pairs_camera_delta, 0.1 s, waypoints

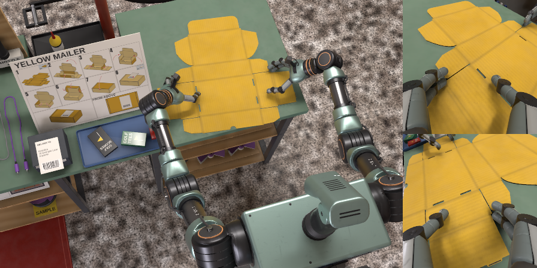R 258 -201 1904, -74 18 64, 15 -89 43, 80, tips 0 -48 145, 12 47 147, -12 50 147. L -55 -166 1880, 43 -29 85, 83 50 -25, 81, tips 0 49 145, 12 -47 146, -12 -51 147. Base. Camera 2583, 4 -34 -94

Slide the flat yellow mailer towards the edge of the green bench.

R: position x=+17 y=+11 z=-1 rotation rx=-0.9 ry=+0.0 rz=-0.1 grip=-2 thumb thumb_x=+0 thumb_y=-1 thumb_z=+0 index index_x=+0 index_y=+0 index_z=+0 middle middle_x=+0 middle_y=-4 middle_z=+0 | L: position x=+19 y=+19 z=-3 rotation rx=-0.9 ry=+0.2 rz=-0.3 grip=-2 thumb thumb_x=+0 thumb_y=+0 thumb_z=+0 index index_x=+0 index_y=+0 index_z=+0 middle middle_x=+0 middle_y=+6 middle_z=+0 | base forward=+0 left=+0 turn_left=+0.0
